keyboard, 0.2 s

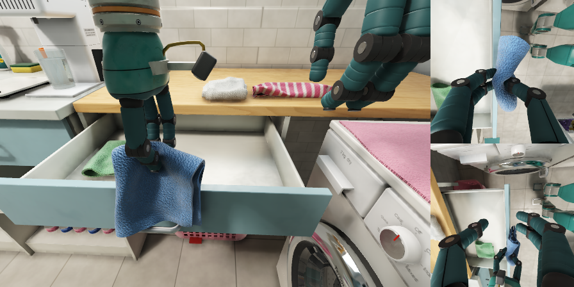R 120 48 194, 0 99 14, -4 14 -99, 47, tips 0 -33 146, 12 32 147, -12 32 147. L -81 152 199, 0 100 -8, -4 -8 -100, 5, tips 0 7 146, 12 -16 147, -12 -15 147. Base. Head 0 33. Camera 1063, 0 54 84, 100 0 0

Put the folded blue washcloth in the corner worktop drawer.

L> f4 w6 k1 x5
